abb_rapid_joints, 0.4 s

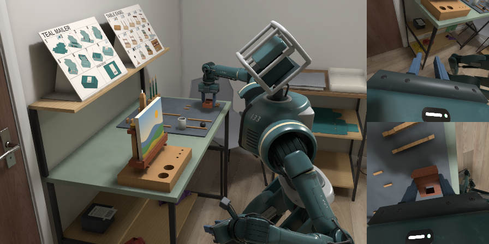R joints 84 107 -85 64 -88 90 74, 190 -749 57, 0 0 -100, -90 44 -1, 51. L joints -26 40 50 120 -70 90 122, 312 357 73, 44 -76 -48, -87 -50 -1, 32. Torso joints 277. Base. Camera 441 1317 835, -5 -92 -39, -100 6 -3
T_ROB_R: MoveAbsJ [84.2,106.7,-84.6,64.4,-88.4,90.3,73.5], vmax, fine, tool0;
T_ROB_R: g_MoveTo 50.8;
T_ROB_L: MoveAbsJ [-26.3,39.9,49.8,119.6,-69.8,89.9,122.4], vmax, fine, tool0;
T_ROB_L: g_MoveTo 31.7;
Set_torso [276.8];
Set_base [0.0,0.0,0.0];

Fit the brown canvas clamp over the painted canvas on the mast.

T_ROB_R: MoveAbsJ [83.0,107.6,-84.1,66.6,-87.2,89.5,93.5], vmax, fine, tool0;
T_ROB_R: g_MoveTo 41.0;
Set_base [-0.2,-0.2,0.0];
